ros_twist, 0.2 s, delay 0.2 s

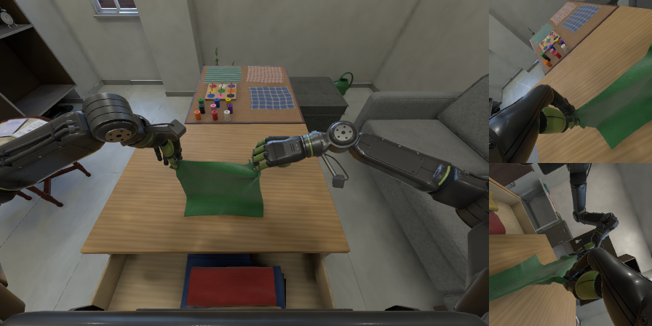R 420 -38 930, 27 57 -78, -39 80 45, 0, tips 14 44 124, 22 51 126, 4 44 123, -13 47 122, -27 49 109. L 427 198 940, -14 -1 -99, -99 10 13, 0, tips 19 -41 126, 22 -56 127, 8 -51 127, -12 -47 122, -28 -49 109. Base. Head 0 50. Camera 99 0 1332, 64 0 -77, 0 -100 0

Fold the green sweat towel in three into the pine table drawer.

right_twist: {linear: {x: 0.060, y: 0.002, z: -0.050}, angular: {x: 0.02, y: 0.03, z: -0.03}}
right_gripper: {position: 0.000}
right_thumb: {thumb_x: 0.000, thumb_y: 0.000, thumb_z: 0.000}
right_index: {index_x: 0.000, index_y: 0.000, index_z: 0.000}
right_middle: {middle_x: 0.000, middle_y: 0.000, middle_z: 0.000}
right_ring: {ring_x: 0.000, ring_y: 0.000, ring_z: 0.000}
right_little: {little_x: 0.000, little_y: 0.000, little_z: 0.000}
left_twist: {linear: {x: 0.063, y: 0.003, z: -0.053}, angular: {x: 0.00, y: -0.06, z: -0.01}}
left_gripper: {position: 0.000}
left_thumb: {thumb_x: 0.000, thumb_y: 0.000, thumb_z: 0.000}
left_index: {index_x: 0.000, index_y: 0.000, index_z: 0.000}
left_middle: {middle_x: 0.000, middle_y: 0.000, middle_z: 0.000}
left_ring: {ring_x: 0.000, ring_y: 0.000, ring_z: 0.000}
left_little: {little_x: 0.000, little_y: 0.000, little_z: 0.000}
cmd_vel: {linear: {x: 0.000, y: 0.000}, angular: {z: 0.00}}
head: {pan: 0.00, tilt: 0.00}
